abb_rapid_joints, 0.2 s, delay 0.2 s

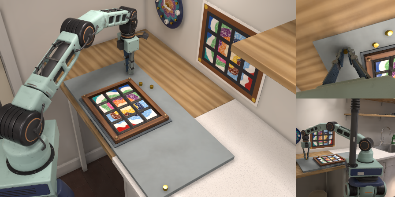R joints -57 64 -2 47 2 70 31, 402 566 40, 0 0 -100, 42 -91 0, 16. Torso joints 419. Base. Camera 305 -756 1000, 11 75 -65, 99 -14 0
MoveAbsJ [-57.4,63.9,-1.9,46.6,1.8,69.6,31.4], vmax, fine, tool0;
g_MoveTo 15.9;
Set_torso [418.9];
Set_base [0.0,0.0,0.0];

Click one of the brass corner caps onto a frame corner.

MoveAbsJ [-57.4,62.3,-1.9,46.8,1.8,71.0,31.4], vmax, fine, tool0;
g_MoveTo 0.0;
Set_base [-0.1,-0.3,0.0];
